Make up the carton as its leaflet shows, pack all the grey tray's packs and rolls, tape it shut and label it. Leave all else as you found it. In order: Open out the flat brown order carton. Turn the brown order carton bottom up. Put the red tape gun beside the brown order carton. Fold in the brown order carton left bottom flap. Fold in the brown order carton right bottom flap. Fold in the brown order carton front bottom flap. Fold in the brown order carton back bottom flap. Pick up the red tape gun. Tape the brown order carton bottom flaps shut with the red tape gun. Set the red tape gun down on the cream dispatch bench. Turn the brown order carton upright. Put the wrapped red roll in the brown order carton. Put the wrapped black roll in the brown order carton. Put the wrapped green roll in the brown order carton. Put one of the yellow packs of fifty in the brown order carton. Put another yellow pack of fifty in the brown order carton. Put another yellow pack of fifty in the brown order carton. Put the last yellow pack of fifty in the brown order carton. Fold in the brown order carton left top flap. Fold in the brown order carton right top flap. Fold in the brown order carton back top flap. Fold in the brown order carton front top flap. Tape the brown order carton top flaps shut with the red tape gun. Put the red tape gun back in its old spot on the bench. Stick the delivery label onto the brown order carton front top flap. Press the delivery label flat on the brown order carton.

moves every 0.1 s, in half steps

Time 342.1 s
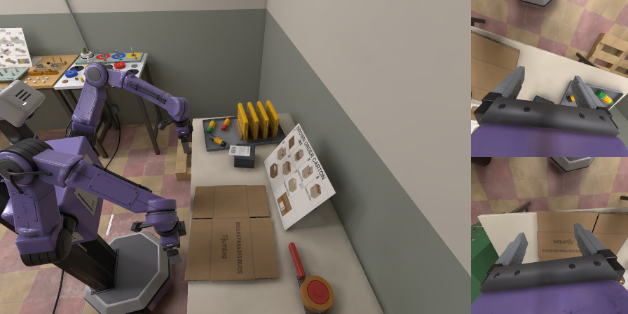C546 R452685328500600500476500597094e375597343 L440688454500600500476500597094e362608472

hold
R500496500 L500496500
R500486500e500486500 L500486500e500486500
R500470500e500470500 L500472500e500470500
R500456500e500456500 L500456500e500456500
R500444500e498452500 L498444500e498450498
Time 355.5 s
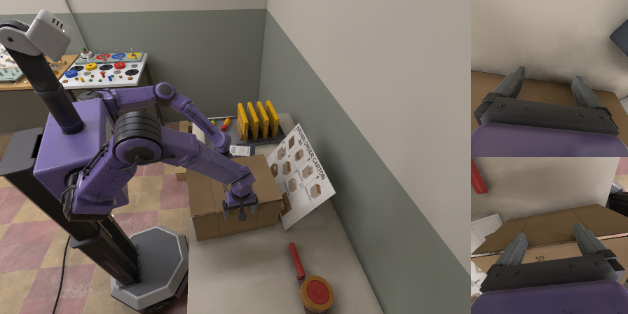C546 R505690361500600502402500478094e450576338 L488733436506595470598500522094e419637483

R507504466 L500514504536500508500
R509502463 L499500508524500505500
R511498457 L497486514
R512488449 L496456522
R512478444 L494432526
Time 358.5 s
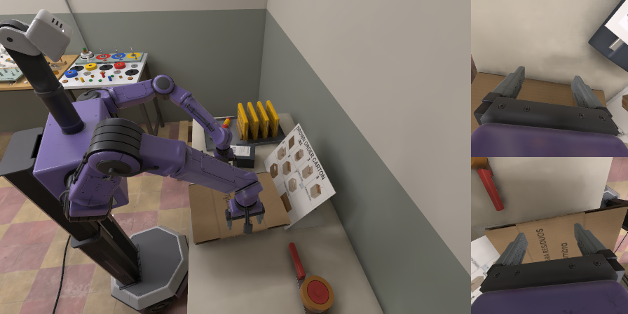C546 R509679345500600502402501478094e445572328 L488723441503599486598500521094e422626481

B528500501
B530500504
B521500506
hold
hold
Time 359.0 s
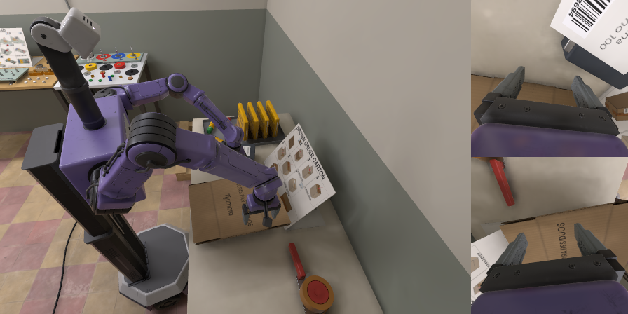C546 R522680351499600502403499477094e456572332 L499725446502599486597501522094e432626485

hold
hold
hold
hold
L506506502
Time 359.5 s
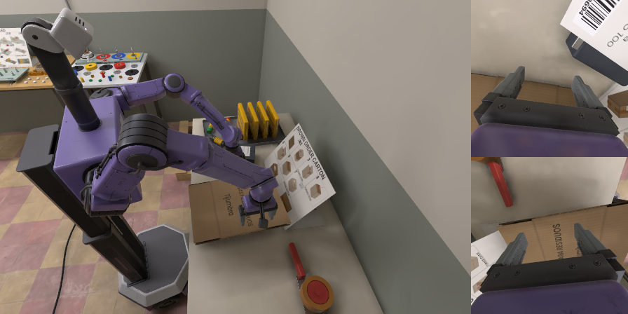C546 R520680350500600502402500478094e455572332 L498724445503599486598500522094e431626485

hold
hold
hold
hold
R490504487512516518500 L494488487481490516500
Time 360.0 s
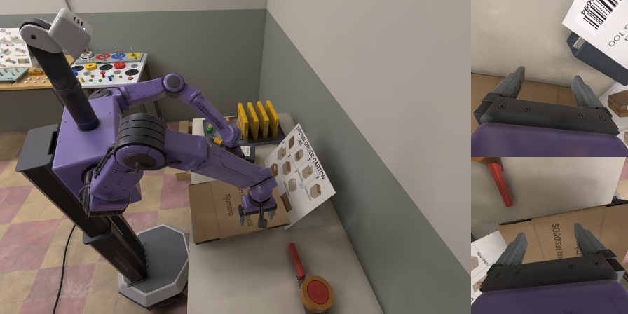C546 R519679350500600502402500478094e455572332 L497724445502599486598501522094e432626485

R474502472527534535500 L484472474460480529500
R464498460536546545500 L478460463447472535500
R461498457539548548460 L479460461445470534460
R463502459539546548500 L480462464445468534500
R467510465539546548500 L482464469445464534500
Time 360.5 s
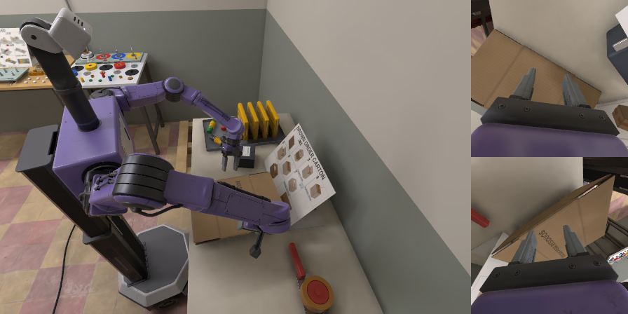C546 R511679341472589535406467508054e459580314 L493715436485583447586538535054e429634490

R472522474537546547500 L486466471446460532500
R476532480536546549500 L490466472449458531500
R481540488537546547500 L489468474451458532500
R488544493539548548500 L491468475451458532500
R494548498537548547500 L492470477452456534500e462546534
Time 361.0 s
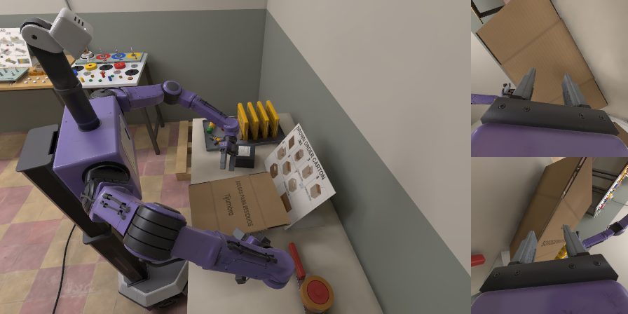C546 R506687337463559572433430524054e463597299 L490708430492551415558572538054e423642497

R497548501537548547500 L494472478454456535500
R501548503537546547500 L495476481454456535500
R502546501537546547500 L495480481454456535500
R503546499537548547500 L495488481453456537500
R503546497538548545500 L496492483455456538500
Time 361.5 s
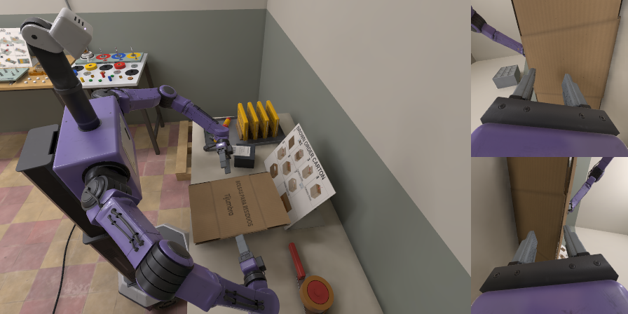C546 R507697338476526594470406518054e465620290 L490703426512521403526594524054e413652504

R504548495538548545500 L497498486455458538500
R507546494534546544500 L496502488458462535500
R506532496524532531500 L499504493471474525500
L499502497
hold
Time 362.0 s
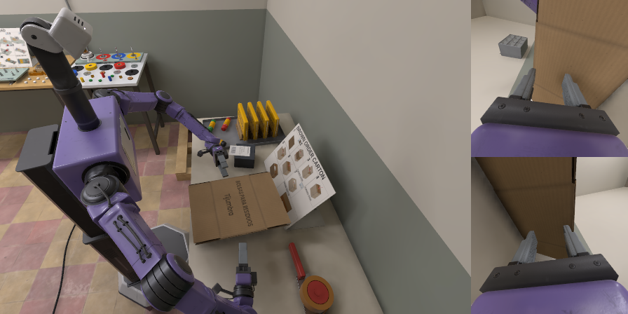C546 R508706336501500600500400500054e463634288 L489703423534500406499600500054e405661507

hold
hold
R499500502
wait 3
R499500502
R501500503
hold
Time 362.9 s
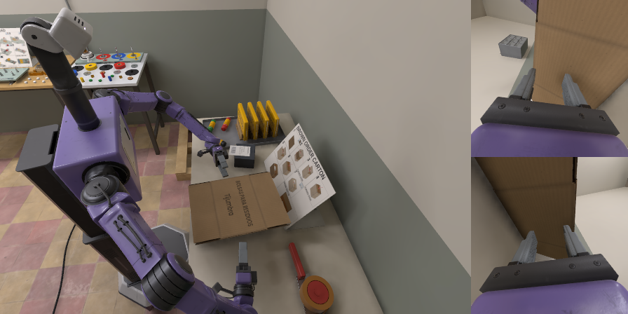C546 R508706337501500600500400500054e464634288 L489703423534500406500600500054e405661507

hold
hold
R493498517 L501498481498498499500
R489496532 L502498462
R489496539 L503498460
R490496535 L503496475
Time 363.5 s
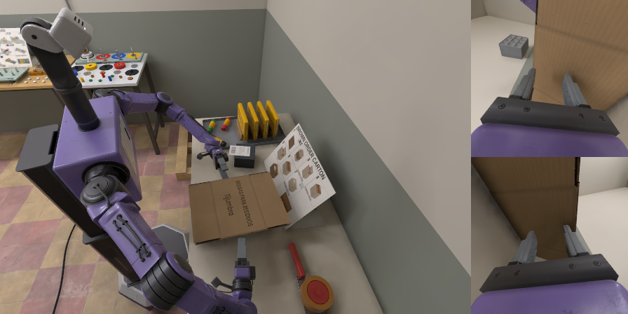C546 R507705341501500600500400500054e464633288 L489703418535499406500600499054e406662505

R490488541e507480505 L500492500
R487480553e506472502 L497490518
R485478565 L492488531
R484482571 L490490535
R484486573 L490494537
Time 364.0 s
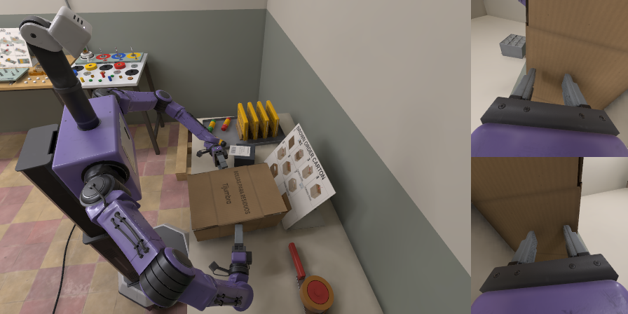C546 R504702354501500600500400500054e465628289 L489701423535500406500600500054e404660507

R487486570497498501500 L490490535499498502500
R496462552494496515500 L494464526496496516500e476480527
R511432532493492529500e495440502 L497430514492492531500e474458537
R522414522488488545500 L497410503487488544500
R528412522485486552500 L496412500483486553500
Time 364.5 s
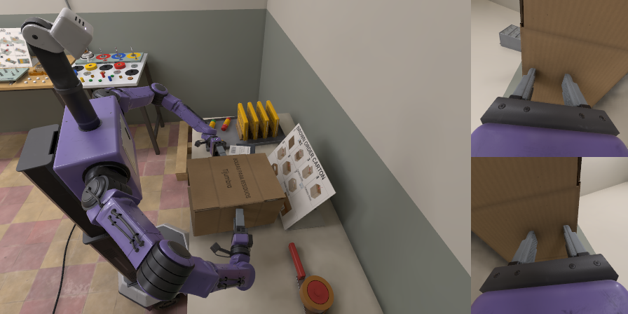C546 R504691363497504600516401504054e465619290 L487691429539503408483599496054e399652514

R529422525481486557500 L497422501480486556500
R531432525481484559500 L497432501479486558500
R531446525479484558500 L496444499477486558500
R529456525479484558500 L496456499477484558500
R525468523477486558500e530480555 L496468499475484557500
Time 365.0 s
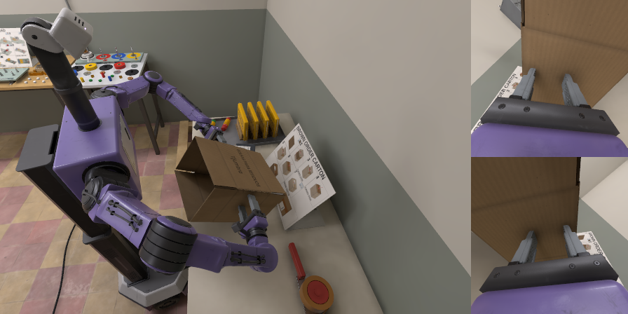C546 R511677368480514597557421523054e468607298 L486677431548508412443579477054e394640520

R524480525475486557500 L496480499475486557500
R524494525473484556500 L497492497472486553500
R526506526473484556500 L497504497472484553500
R524520525471486555500 L498520495469484555500
R524532525470486553500 L496530494469484555500
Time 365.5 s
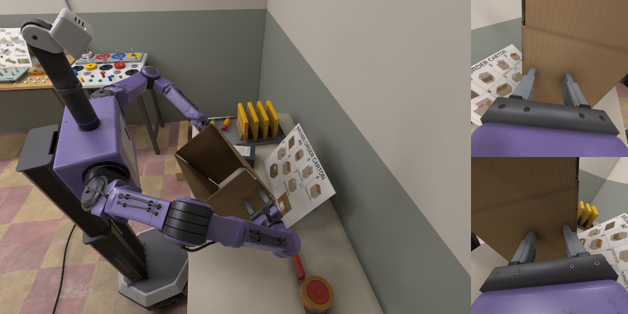C546 R517675371463520591579455542054e476610311 L485675431553512416422545457054e392635521

R523544524468486552500 L496544494468484554500
R523554524469486550500 L496552494467486549500
R515556521476490538500 L500554494474488537500
R507550514486494524500 L501546496484492524500
R506530502494498510500 L498528499
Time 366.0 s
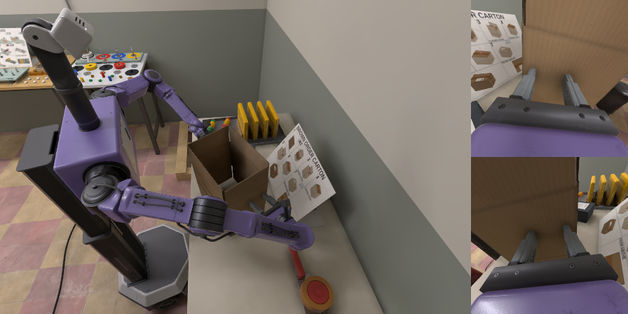C546 R522687376445522580582498557054e483628324 L484687431557514419418502443054e393640520

R508516490 L491512507
R519504473 L480502524
R527502459 L472500538
R522500468 L478500532
R511500483
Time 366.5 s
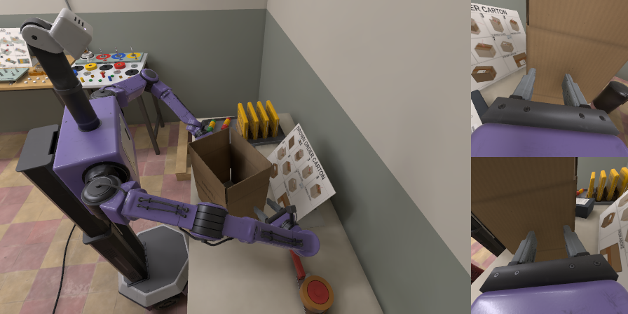C546 R526689370444523580582500557054e483636325 L480689436557514419418500442054e388639522

hold
L499500502
hold
L494500504
L471500525
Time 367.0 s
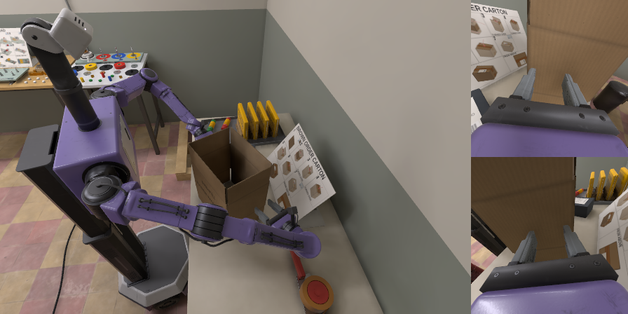C546 R527689370444523580582500557054e483637325 L479689437557514419418500442054e388638522

L442500548
L421500563
L420498565
L444498542
L475500520
